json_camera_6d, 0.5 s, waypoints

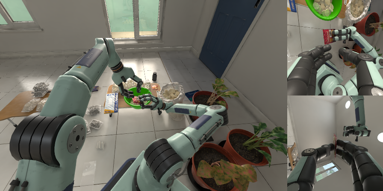R -17 35 782, -82 -23 -52, 51 -71 -49, 0, tips 0 -12 176, 15 11 178, -15 11 177. L -53 -21 662, 38 60 71, 89 -45 -9, 20, tips 0 22 176, 15 -21 178, -15 -21 178. Camera 1098, 0 -72 -69
{"right": {"position": [-0.017, 0.035, 0.782], "rotation": [0.258, 0.667, -0.699, 0.511, -0.709, -0.487], "gripper": 0.000, "thumb": [0.000, -0.012, 0.176], "index": [0.015, 0.011, 0.178], "middle": [-0.015, 0.011, 0.177]}, "left": {"position": [-0.053, -0.021, 0.662], "rotation": [-0.260, -0.667, 0.698, 0.890, -0.447, -0.095], "gripper": 0.020, "thumb": [0.000, 0.022, 0.176], "index": [0.015, -0.021, 0.178], "middle": [-0.015, -0.021, 0.178]}}

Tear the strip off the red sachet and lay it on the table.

{"right": {"position": [-0.017, 0.035, 0.782], "rotation": [0.258, 0.667, -0.699, 0.511, -0.709, -0.487], "gripper": 0.000, "thumb": [0.000, 0.011, 0.164], "index": [0.015, -0.007, 0.170], "middle": [-0.015, -0.007, 0.170]}, "left": {"position": [-0.074, -0.008, 0.691], "rotation": [-0.258, -0.671, 0.695, 0.756, -0.588, -0.287], "gripper": 0.021, "thumb": [0.000, 0.022, 0.177], "index": [0.015, -0.021, 0.178], "middle": [-0.015, -0.021, 0.178]}}
